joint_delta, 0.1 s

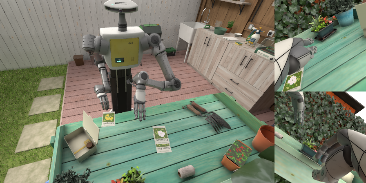R joints -53 -2 -19 122 -22 24 11, 325 -198 2, 85 7 -52, 51 4 86, 27, tips 15 29 134, 25 72 135, 6 72 135, -11 73 131. L joints 36 25 -65 132 -2 -91 79, 501 -30 99, 19 -26 -94, -96 14 -24, 38, tips 30 -105 101, 28 -152 109, 5 -165 111, -19 -156 106. Torso joints 803. Camera 1076 -227 781, -72 26 -64, 30 95 4

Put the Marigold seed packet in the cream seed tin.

R514498501499499486502494t501504500i500496500m500496500r500496500 L500500500499500500500499t500501501i500498496m500501501r500500500
